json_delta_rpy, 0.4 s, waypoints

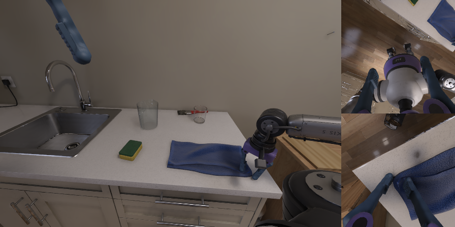R 194 -505 19, 5 0 -100, 100 8 5, 27. L 306 -30 417, 0 0 -100, 0 -100 0, 100. Camera 110 -58 421, 69 -58 -43, -64 -77 0

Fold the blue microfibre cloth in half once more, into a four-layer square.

{"right": {"position": {"x": 8.6, "y": -0.2, "z": -4.6}, "rotation": {"roll": 0.2, "pitch": 0.6, "yaw": 0.2}, "grip": 0.08}, "left": {"position": {"x": 0.6, "y": -1.4, "z": -0.1}, "rotation": {"roll": 0.1, "pitch": 0.1, "yaw": 0.0}}}
